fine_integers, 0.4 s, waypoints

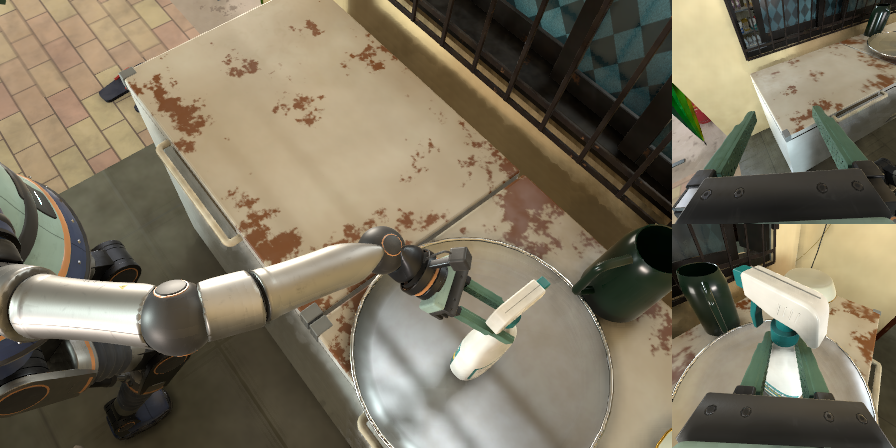R 620 -673 191, 47 -77 -43, -85 -52 0, 30. L 293 362 291, 83 -35 -42, -40 -91 -4, 80. Camera 256 -727 981, 29 38 -88, 80 -60 0
61973,-67336,19077,19975,-11213,12663,2992,29262,36213,29137,24416,-5426,15637,8000

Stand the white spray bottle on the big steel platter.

61828,-67112,19230,20014,-11098,12736,4254,29216,36257,29099,24408,-5422,15644,8000
